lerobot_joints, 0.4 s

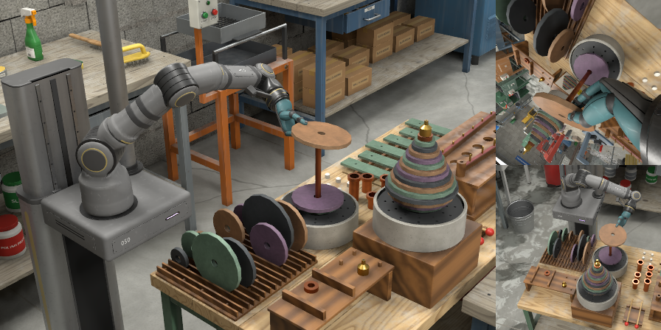R joints -35 46 56 84 -98 96 -65, 397 387 270, 96 -21 18, 18 -4 -98, 6, tips 11 27 104, 17 45 105, 6 47 105. Torso joints 579. Base. Camera 1501 -949 1089, -62 63 -47, 73 68 -4
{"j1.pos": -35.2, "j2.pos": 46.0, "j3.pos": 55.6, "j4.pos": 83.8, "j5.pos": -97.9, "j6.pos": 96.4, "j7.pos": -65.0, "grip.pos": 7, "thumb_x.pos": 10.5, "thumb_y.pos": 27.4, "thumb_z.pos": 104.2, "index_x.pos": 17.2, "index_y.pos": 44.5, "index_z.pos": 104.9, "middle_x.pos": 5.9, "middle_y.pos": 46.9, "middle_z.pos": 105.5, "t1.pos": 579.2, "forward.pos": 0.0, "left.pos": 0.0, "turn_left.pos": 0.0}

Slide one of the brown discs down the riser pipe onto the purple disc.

{"j1.pos": -33.5, "j2.pos": 44.8, "j3.pos": 55.0, "j4.pos": 89.8, "j5.pos": -100.6, "j6.pos": 94.3, "j7.pos": -55.3, "grip.pos": 0, "thumb_x.pos": 18.3, "thumb_y.pos": 58.4, "thumb_z.pos": 89.2, "index_x.pos": 16.5, "index_y.pos": 27.2, "index_z.pos": 96.5, "middle_x.pos": 4.1, "middle_y.pos": 32.1, "middle_z.pos": 97.6, "t1.pos": 579.3, "forward.pos": 0.1, "left.pos": -0.1, "turn_left.pos": 0.0}
